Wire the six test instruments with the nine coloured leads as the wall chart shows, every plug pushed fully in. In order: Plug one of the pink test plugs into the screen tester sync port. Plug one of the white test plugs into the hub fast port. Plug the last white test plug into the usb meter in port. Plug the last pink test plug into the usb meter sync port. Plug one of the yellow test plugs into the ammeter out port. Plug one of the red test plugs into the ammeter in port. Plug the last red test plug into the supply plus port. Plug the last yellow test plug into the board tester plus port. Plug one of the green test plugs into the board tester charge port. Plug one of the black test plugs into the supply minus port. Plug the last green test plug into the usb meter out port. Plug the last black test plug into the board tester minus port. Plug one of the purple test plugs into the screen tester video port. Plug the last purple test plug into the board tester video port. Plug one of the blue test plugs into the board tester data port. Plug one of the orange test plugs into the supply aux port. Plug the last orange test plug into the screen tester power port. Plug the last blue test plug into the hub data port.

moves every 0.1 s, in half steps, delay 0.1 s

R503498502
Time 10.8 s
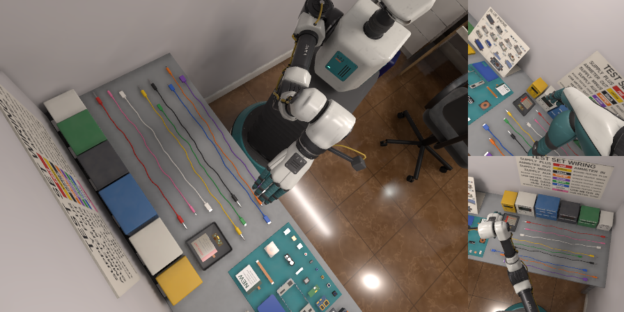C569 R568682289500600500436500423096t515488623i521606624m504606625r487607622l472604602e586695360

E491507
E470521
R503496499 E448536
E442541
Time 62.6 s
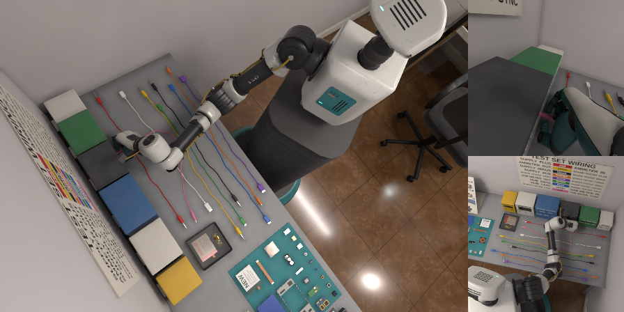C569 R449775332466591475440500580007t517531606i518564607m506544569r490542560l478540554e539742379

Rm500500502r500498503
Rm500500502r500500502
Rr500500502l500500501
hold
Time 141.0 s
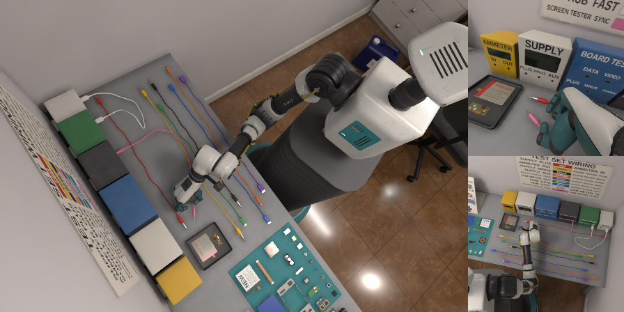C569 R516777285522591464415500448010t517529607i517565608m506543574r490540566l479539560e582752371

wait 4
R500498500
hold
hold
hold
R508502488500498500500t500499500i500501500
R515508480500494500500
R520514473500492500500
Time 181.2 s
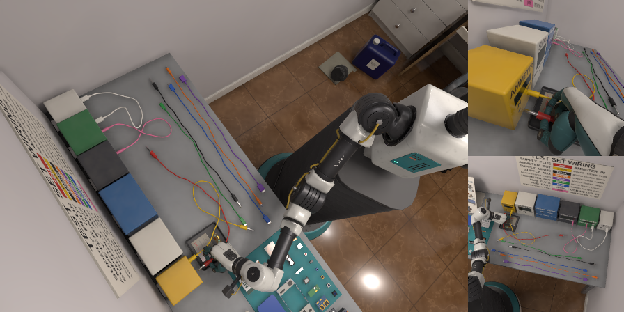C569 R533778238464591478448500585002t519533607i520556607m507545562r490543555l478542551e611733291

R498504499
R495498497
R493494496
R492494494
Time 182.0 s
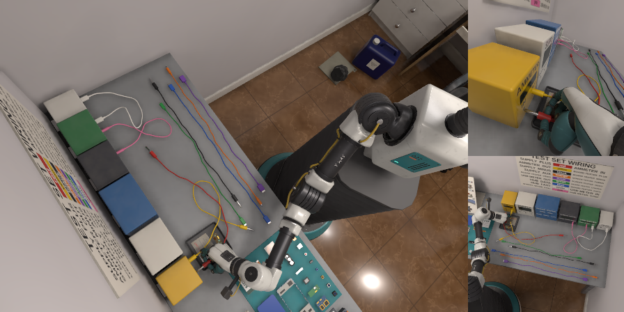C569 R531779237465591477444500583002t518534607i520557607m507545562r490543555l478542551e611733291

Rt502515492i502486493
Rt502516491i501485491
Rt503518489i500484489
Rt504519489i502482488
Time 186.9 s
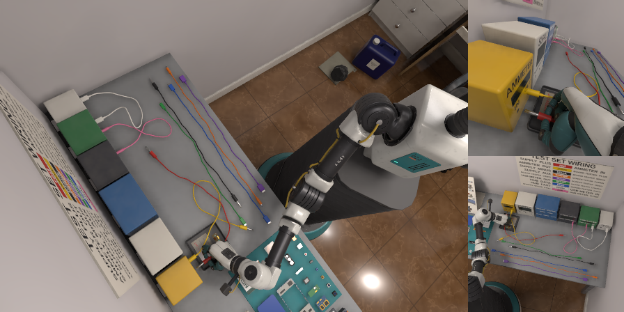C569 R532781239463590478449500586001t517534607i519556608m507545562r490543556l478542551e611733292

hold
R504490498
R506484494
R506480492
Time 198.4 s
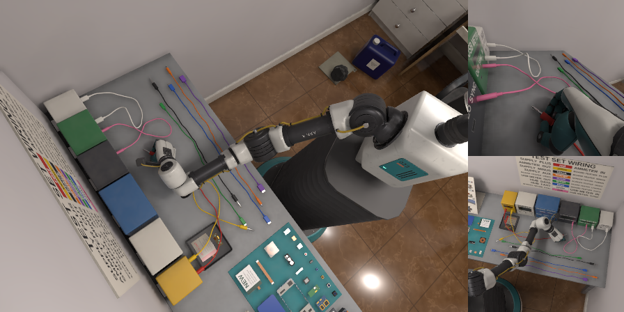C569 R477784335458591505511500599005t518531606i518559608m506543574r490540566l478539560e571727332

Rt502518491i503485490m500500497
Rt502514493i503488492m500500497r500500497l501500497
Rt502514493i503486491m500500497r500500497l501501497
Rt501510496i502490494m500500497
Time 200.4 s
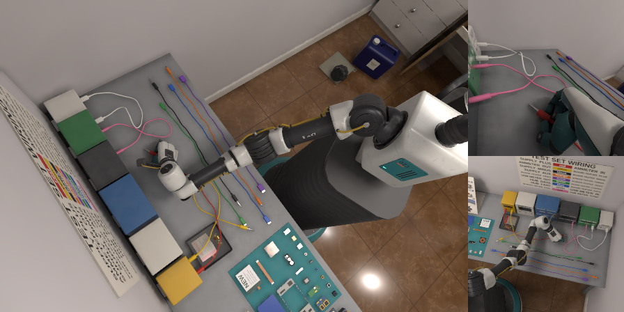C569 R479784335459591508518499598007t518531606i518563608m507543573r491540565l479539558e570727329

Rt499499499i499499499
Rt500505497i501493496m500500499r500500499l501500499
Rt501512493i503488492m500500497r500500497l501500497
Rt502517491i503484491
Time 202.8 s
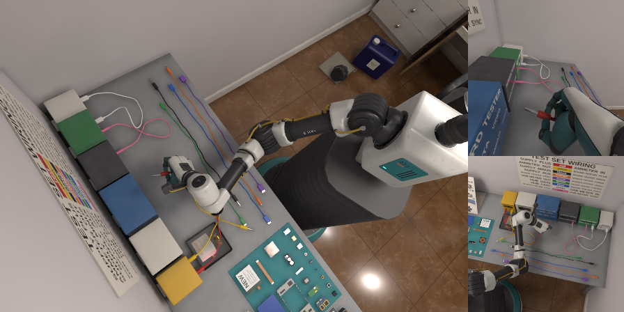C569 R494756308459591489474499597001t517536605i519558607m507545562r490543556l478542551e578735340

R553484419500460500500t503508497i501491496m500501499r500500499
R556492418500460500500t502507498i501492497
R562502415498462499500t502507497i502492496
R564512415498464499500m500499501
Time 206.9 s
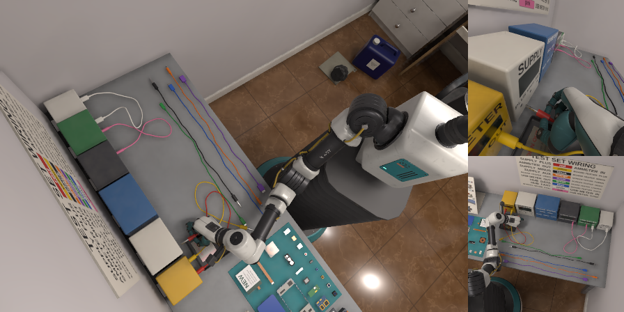C569 R519776258467591475440500580002t520535606i520558608m507546562r490543555l478542550e605745308

R499496497501490503500
R497496496
R495498496
R494496495
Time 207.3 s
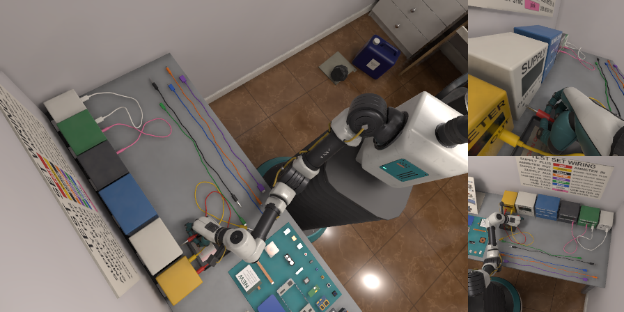C569 R518776258467591473436499577002t520535606i520558608m507546562r490543555l478542550e605745309

R494496495
R494494495
R495494496500502500500
hold
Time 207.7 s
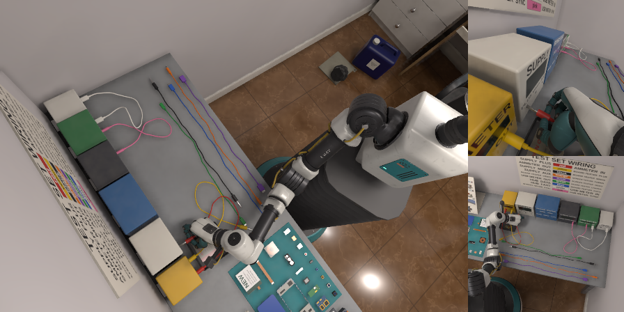C569 R516776256467591473436499577002t520535606i520558608m507546562r490543555l478542550e604744308

hold
R502496501
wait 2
R497494501500504500500
R494492499500506500500
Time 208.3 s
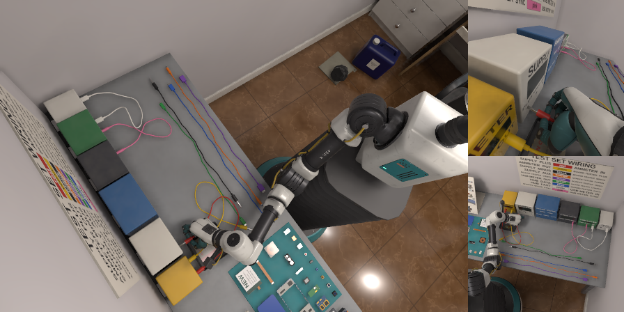C569 R516776256467591474437499577002t520535606i520558608m507546562r490543555l478542550e603743307

R492492498500506500500
R493494496500506500500
R494494495
R493494492t501510496i501490494m500499501r500500501
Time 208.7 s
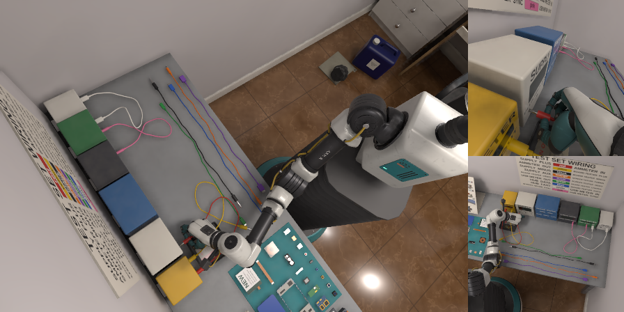C569 R514776256466591475440499580002t519535606i520558608m507546562r490543555l478542550e601742305

R495494488t502511495i501488493
R494494486t503513494i502487492
R492496489t503515492i503486491
R489494495t503517491i503484490
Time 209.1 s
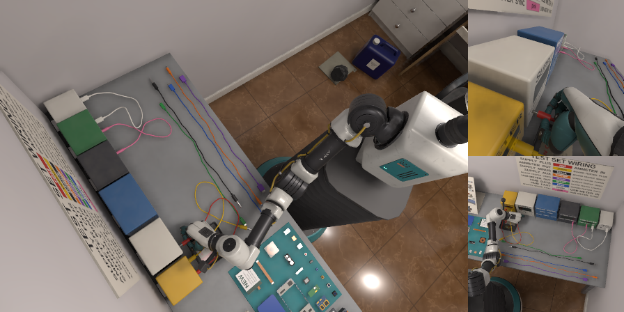C569 R513776254466591476441499580001t518535606i518558607m507545563r490543556l478542551e600740303

R491492491i504483490
R493494488
R488494488
R486494488
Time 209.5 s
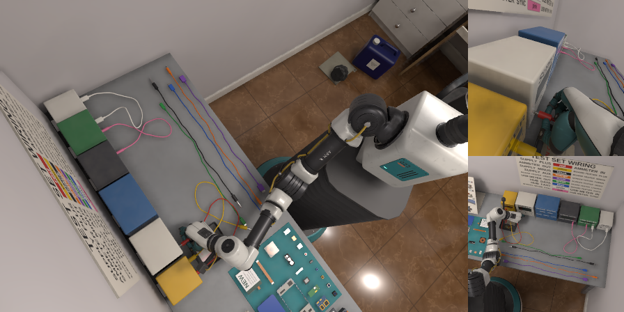C569 R512775254466591476441499581001t517536605i518558607m507545563r490543556l478542551e600739302

R486492484
R489492481
R491492482
R491492487
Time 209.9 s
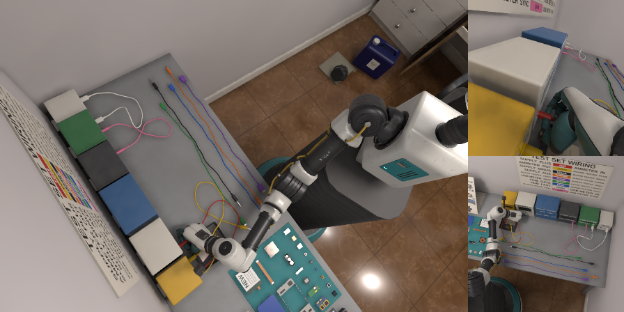C569 R510776252466591476441499581000t517536605i518558607m507545563r490543556l478542551e598738301

R491492487
hold
Rt503517491
hold
hold
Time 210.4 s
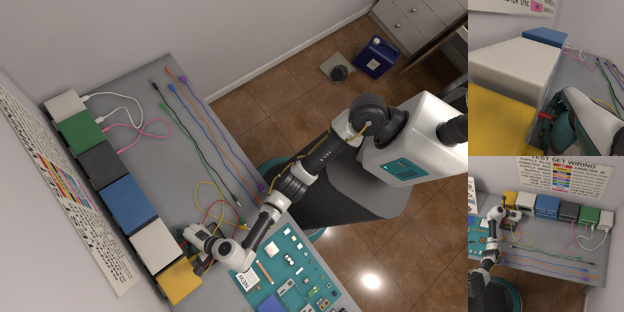C569 R510775252466591476441499581000t516536605i518558607m507545563r490543556l478542551e598737300

R496494494t502509496i502491495
R501494498t501500500i500499500
R501496498t501498501i500502500
R501496498500498500500t501496501i500503500
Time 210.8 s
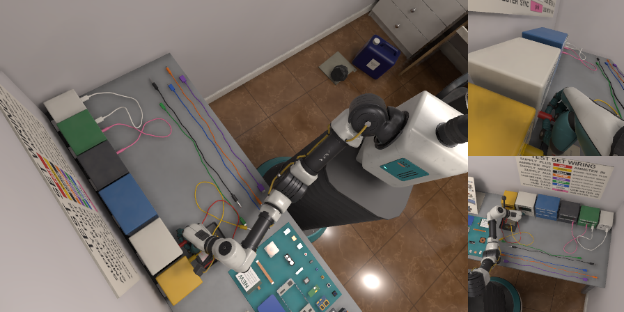C569 R510775252466591475441500581001t516535606i518559608m507545563r490543556l478542551e598738300

Rt500495501i499503499
hold
Rt500499499i500501500
Rt501500499i500502500m500499505r500498503l500498503
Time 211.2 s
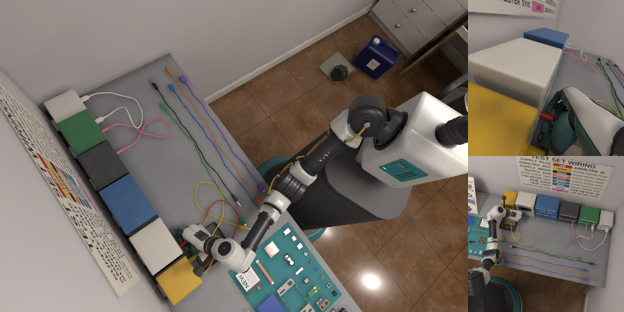C569 R510775252466591475440500580008t516530607i518563607m507545563r490543556l478542551e598738301

Rm500498507r500497504l501497504
Rt501499500m500498507r500498506l500499504
Rm500500506l500499502
R514486507m500501504l500500502
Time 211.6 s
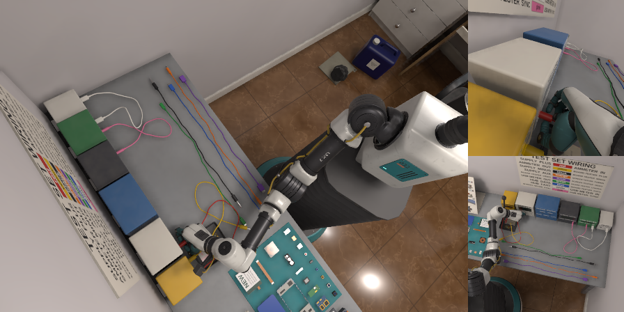C569 R510775252466591475440500580008t517530606i518564607m507543569r490540560l478540554e598738301

R533464519m500501503r500500502
R549456526500492500500r500500502l501500502
R554464526500480500500r500500502
R549480522500468500500t500498500i499502500r500500502l500500502
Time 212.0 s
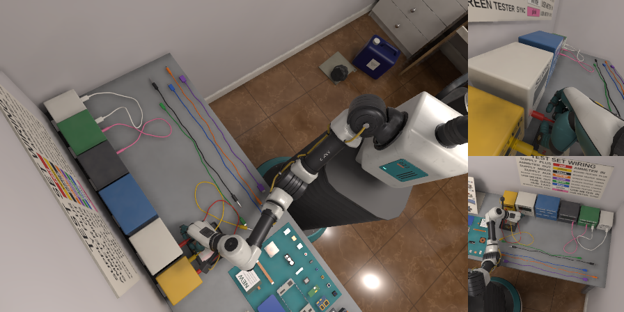C569 R515770255466591474439500579009t517529606i518565607m507543574r490540564l478540556e602742305

R537490516500462500500l500500502
R526494511500460500500
R521496508500460500500i500501500
R522496509500460500500
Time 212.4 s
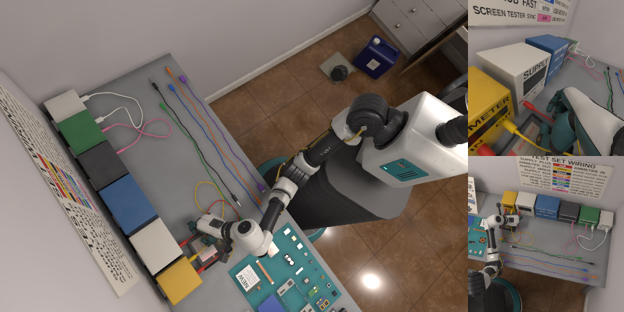C569 R523768258474591467422500562012t517528606i517567608m507544574r490540566l478539559e607748315

R525496508500460500500
R523496507500460500500
R523496507500460500500
R522496509500460500500
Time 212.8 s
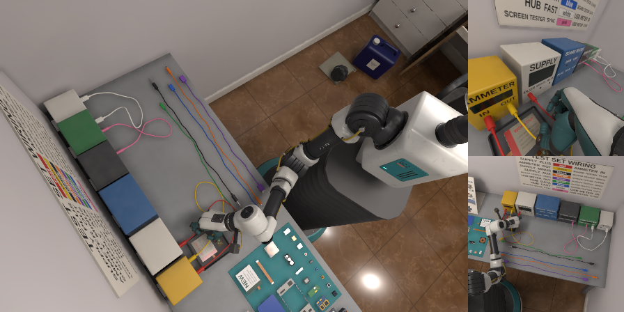C569 R527768259484591461408500538013t517527606i517567608m507544574r490540566l478540559e609751326

R522496509498460499500
R522498509498460499500
R523498507500460500500
R523496507500460500500
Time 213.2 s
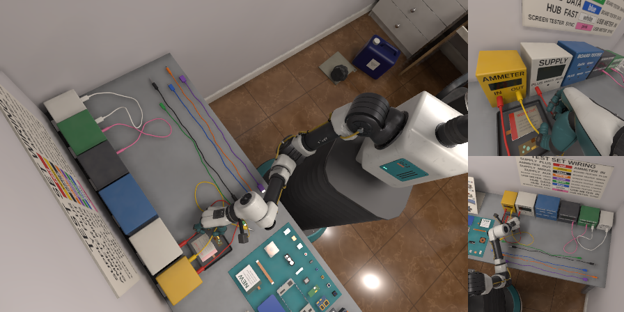C569 R532768261495591458401500511013t517527606i517567608m507544574r490540566l478540559e607751338

R522496506500460500500
R522496506500460500500
R523496507498460499500
R524496505498458499500
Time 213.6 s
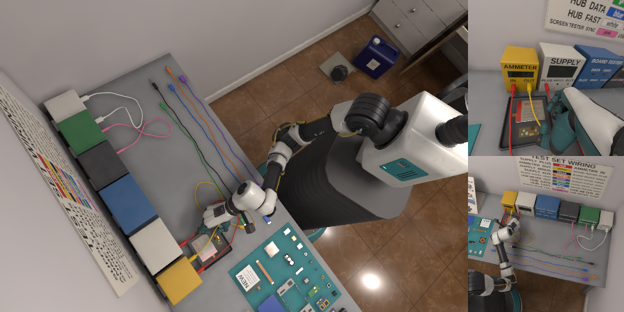C569 R536768262507591459401500484013t517527606i517567608m507544574r490540566l478540559e603749349

R523498507500460500500
R522496506500460500500
R522498506500460500500
R522496504498460499500
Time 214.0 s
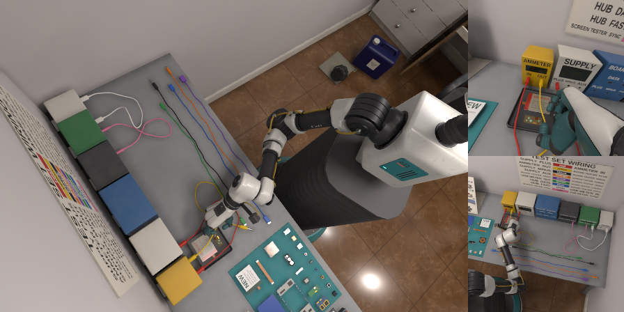C569 R541768263518591462410500457013t517527606i517567608m507544574r490540566l478540559e596744360

R524498505498460499500
R524500505500460500500
R523504507500460500500
R523508507500460500500
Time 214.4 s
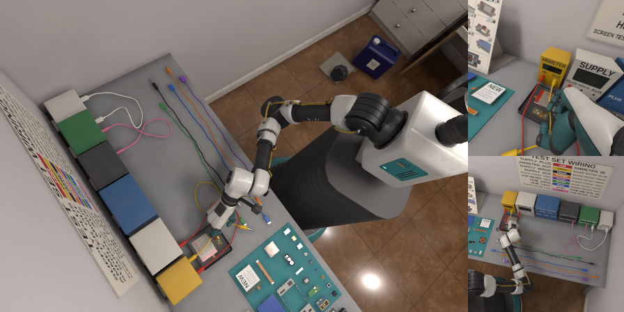C569 R546769265528591468425500434013t517527606i517567608m507544574r490540566l478540559e589737367

R525512508500460500500
R528518507500460500500
R530522508500460500500
R530522508500460500500
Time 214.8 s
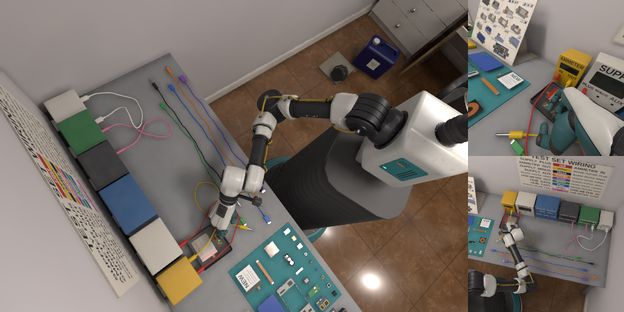C569 R551772267535591477446500416013t517527606i517567608m507544574r490540566l478540559e584732370

R530522508500460500500
R524516505500468500500
R514508503
hold
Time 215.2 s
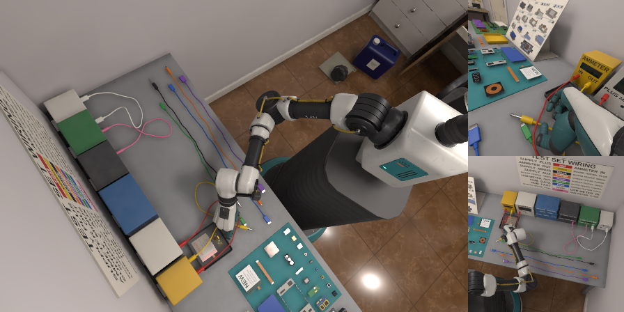C569 R557776269540591487470500405013t517527606i517567608m507544574r490540566l478540559e583732368

hold
hold
R521500497500498500500t500501500i500499500
R541504493500494500500t500504499i500496498m500500499r500500499l501500499
R554506491501494498500t500501500i500498500m499500500r499500500l500500501
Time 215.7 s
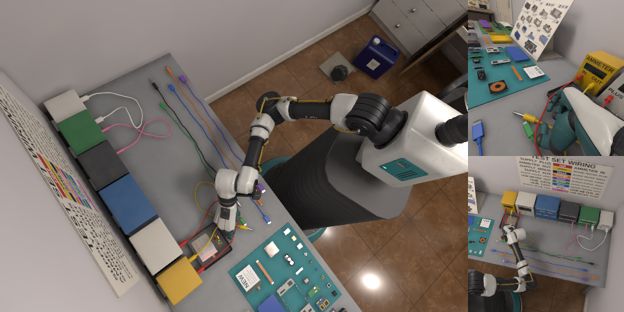C569 R558777269540591488472500404012t517527606i517567608m507544574r490540566l478540559e584733368

R554504489501494498500t501504499i501496499m500500498r500500499l500500499
R552508490500496500500t500500501i500500501m500500501r500500501l500500501
R546510492500496500500t500504499i500496499m500500499r500500499l500500499
R531518495500496500500t500499500i500499500m500500501r500500501l500500501
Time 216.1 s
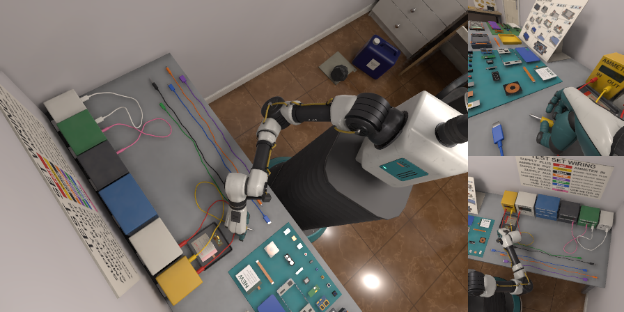C569 R568779267541591490476500403007t518531605i518563607m506543573r490540565l479540559e591739366

R517524497t500499501i500500501m500500501
R507524499
R503516499
R500508500
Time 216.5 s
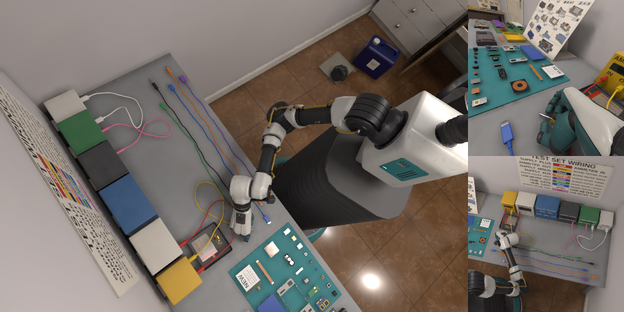C569 R573783266541590490477500403007t517530606i518563608m506543574r490540566l478539560e597742364

hold
R502506501t500505500i500495500
hold
Ri501495500
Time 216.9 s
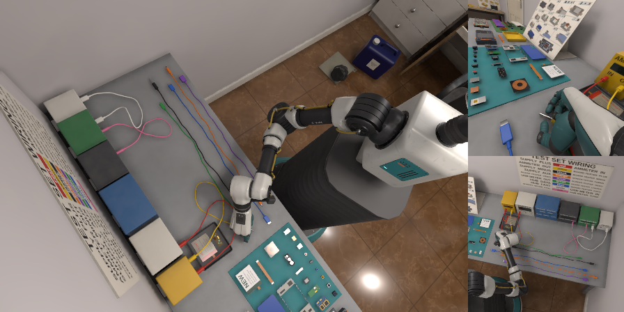C569 R573783266540591490477499403006t517531607i518562608m506543574r490540565l478539560e597743364

Rt500502500i501495500
Ri501495500
Rt500502500i500500499
Rt500502500
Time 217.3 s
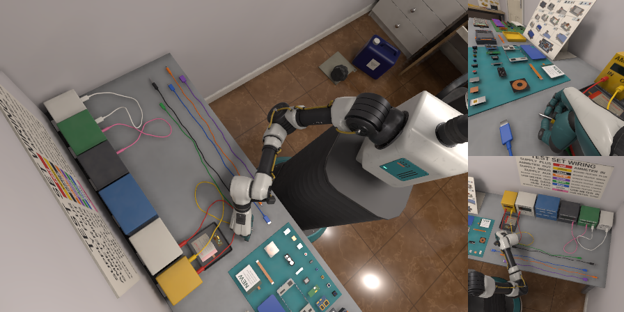C569 R573783266540591490477499403000t517536607i519556609m506543574r490540565l478539560e597743364

Rt500503500
Rt500503499
Rt500504499
Rt500504500
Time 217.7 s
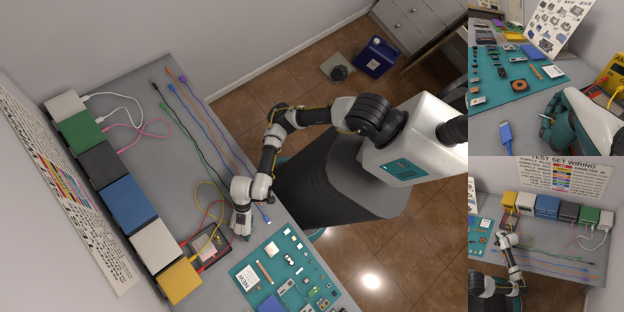C569 R573783266540591490477499403000t517538607i519558607m506543574r490540565l478539560e597743364

Rt500500499i500499499r500500501
Rt500503498i500496499m500500499r500500499l501500499
Rm500500497r500500498l501500498
R504506502501502498500r500501498l500500497
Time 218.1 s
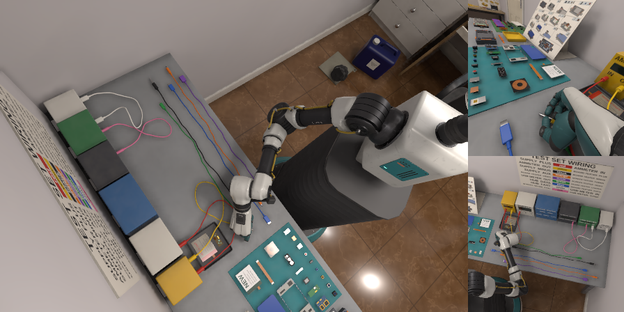C569 R573783266540591490478499403000t517540606i519557607m507543573r490540564l479539559e597743364

R512504495501508498500i501497499m500500497r500501498
R520502487501516498500t501504498i501496498m500500497r500501498l500500498
R527502482501520498500t501505498m500500497r500500498l501501498
R529500481501520498500t501505497i501495497m500500497r500500498l501501498
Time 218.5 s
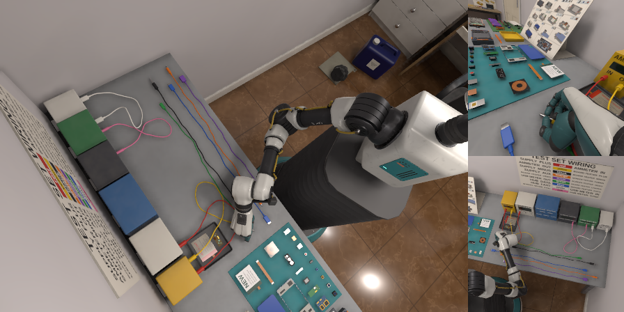C569 R574784265540591488473500404000t518540606i519556607m507543569r490541561l478540556e600745363

R529500481501520498500
R527500482500520500500t501506497i501494497m500501498r500500498l500500498
R517500488500514500500t500502498i500498498m500500501r499500500l501500500
R509500495t500494502i499505500m500500505r500500503l500500502
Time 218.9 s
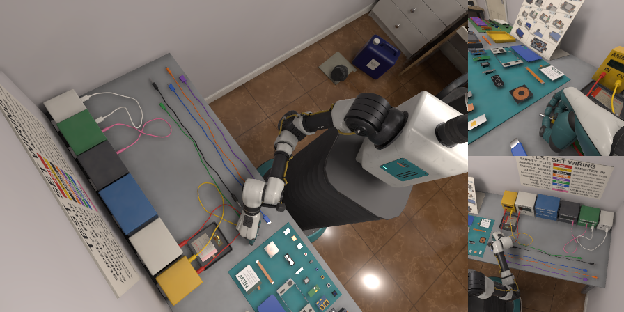C569 R579784261539591483460500408000t518540605i519556607m507544566r490541559l479541554e611750359

Rt500488501i499510501m500499507r500500504l500500503
Rt500489500i498510501m500498504r500499503l500500503
R503500499t500492501m500500503r500500503l500499503
Rt500497500r500500504
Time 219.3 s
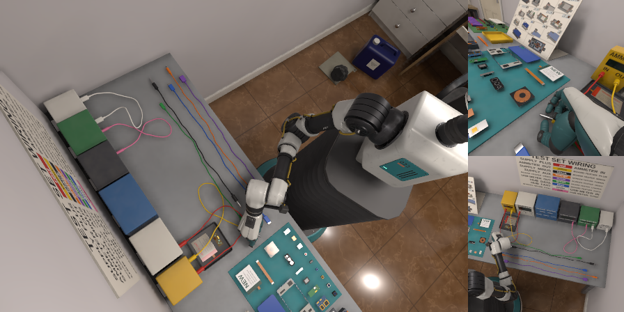C569 R579784261538591482458500409008t517530606i518565608m507543572r490541562l479540557e613750359

Rm499501502r500500504
R500502500m499501502r499500505
R493502505r499499505l501500501
R482502509
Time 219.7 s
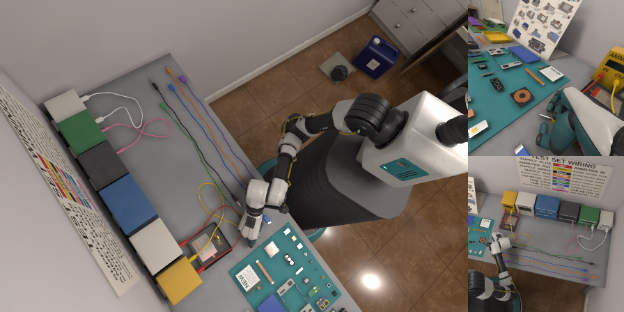C569 R579783261538591482458499409012t518528606i517567608m506543574r490541565l478539559e613750358

R476502513i500499500
R476502513
R476500513r501500499
R478500509r501500498
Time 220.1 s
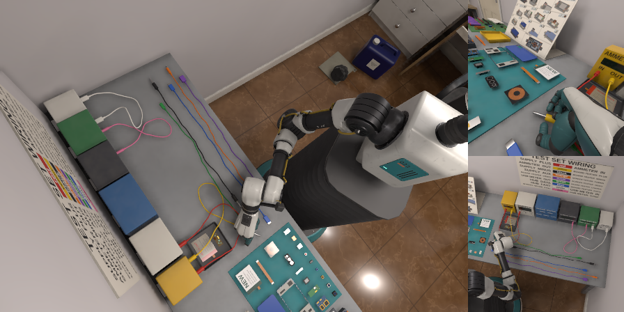C569 R575783263538591482458500409012t518528606i517567608m506544574r489540569l479540560e608748362

R486498506
Rr500500498
hold
Rm501500500
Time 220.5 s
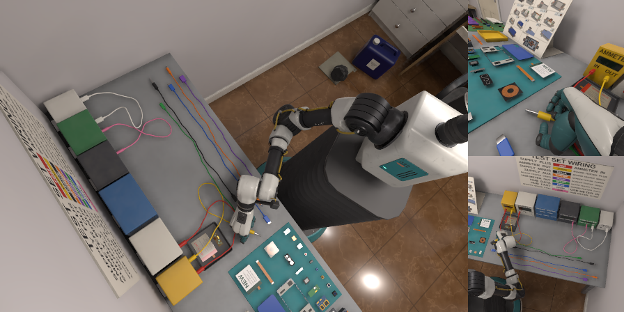C569 R572784264538591482458500409012t518528606i517567608m506544575r490540567l479540560e604746364

hold
R501498498
hold
R501500498
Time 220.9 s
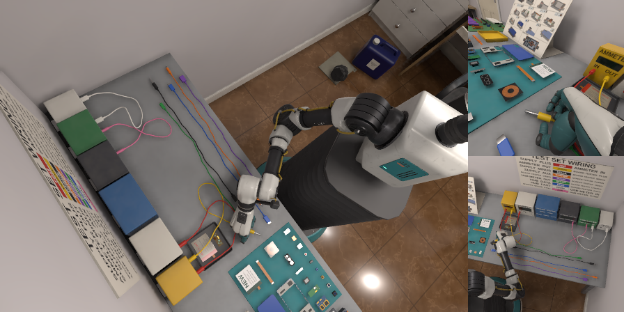C569 R572783264538591482458500409012t518528606i517567608m507544575r490540566l479540560e604746364

R498502499500496500500
R498502499m499500500
R498502499
R500502500
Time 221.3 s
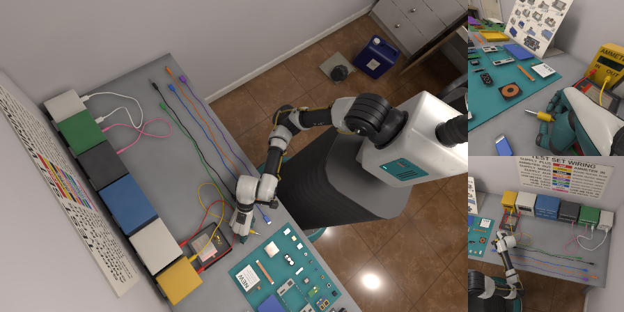C569 R572784264539590483459500409012t518528606i517567608m507544575r490540566l479540560e603746364

hold
Rt500500501
Rt500505501i501495501
hold
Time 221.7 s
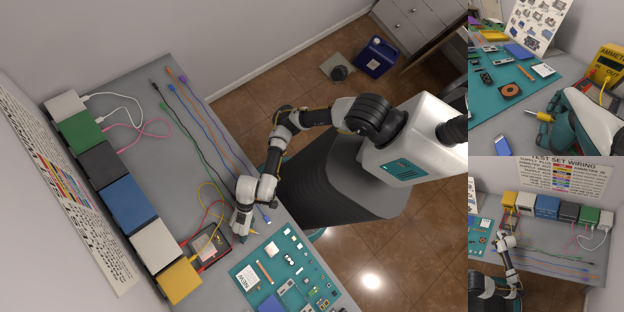C569 R572784264539591482459500409012t518528606i517566607m506544575r490540566l479540560e603746364

Ri500495500
Ri500495500
Ri500495500
Rt499502500i500495500
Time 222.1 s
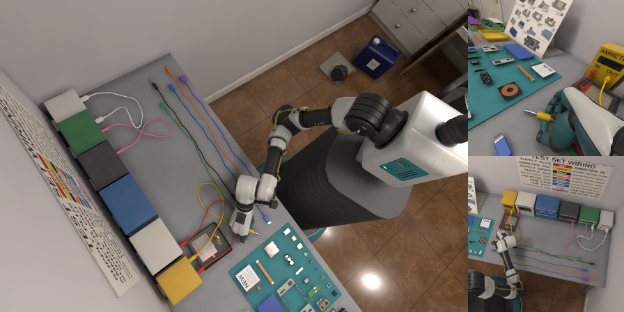C569 R571784264539591482459500409005t518532607i518561608m506543575r490540566l479540560e603745364

R503502499t499500499i500499499
Rt500507496i501493496m500500498r500501499l500500499
Rt501514493i503486492m500500497r500500497l500500497
Rt502518490i504483489m500500497
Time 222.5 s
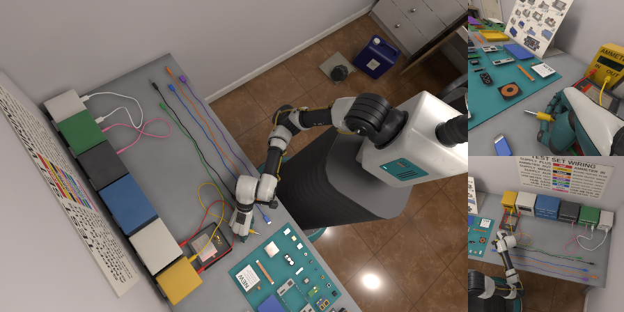C569 R572784264539591482459500409003t518533606i518558607m506543574r490540566l479540560e603746364

Rt502517491m500500497r500500497l501500497
Ri504484490m500500497r500500497
Rm500500497r500500497l500500498
Rm500500497r500500497l500500498
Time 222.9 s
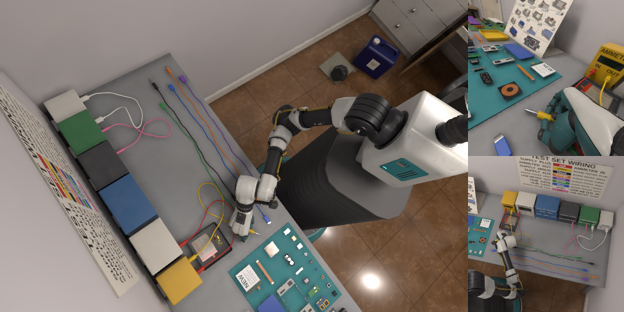C569 R572784264539591482459500409001t518535605i519557607m506543570r490540562l479540556e603746364

hold
Rt502517490i504483490m500500497r500501497l500501498
R505480503500504500500
R511448510500512500500m500500497l500501498
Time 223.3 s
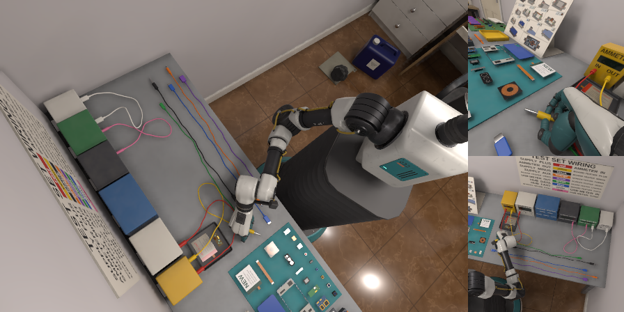C569 R572784264539590482459500409000t518535605i519557607m506544566r491540558l479540553e603746364

R514426520502522501500t501516492i503484491m500501498r499501498l500501498
R516426530502532501500t501513494i503486493
R515444537500538500500t501515492i503485491m500501499r499501499
R513466537498540499500t502517490i504483489r500502499
